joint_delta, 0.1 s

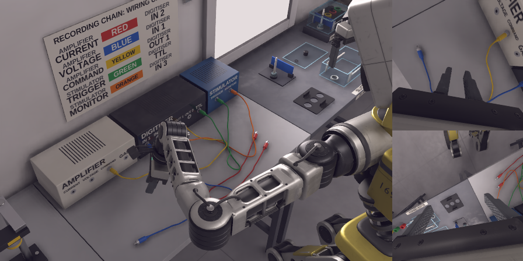R joints 124 43 -88 110 124 -104 73, 340 -150 1088, 0 0 -100, 0 100 0, 110. L joints 85 99 -87 114 -110 85 80, 336 527 883, 15 31 -94, 90 -44 0, 27. Torso joints 330. Base. Camera -405 785 1821, 64 -35 -69, -48 -88 0

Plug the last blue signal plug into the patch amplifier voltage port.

R502498501496502497499500 L511557479510499527587500 T497 B500500500
